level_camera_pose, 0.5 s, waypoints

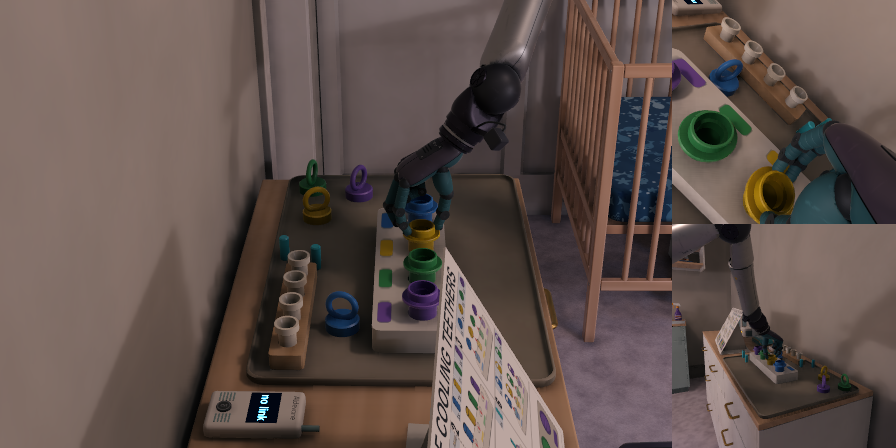R 105 750 1347, -2 100 -3, -99 -2 -17, 35, tips 15 20 125, 24 70 125, 6 70 125, -10 42 56, -22 42 51. Base. Camera 839, -2 48 87, 100 4 0
R526688587498600497401498483035t500500500i500500500m500500500r500500500l500500500 B500500500

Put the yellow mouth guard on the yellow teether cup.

R525683587498600498401498483058t499489500i500512500m500512500r500499504l500499503
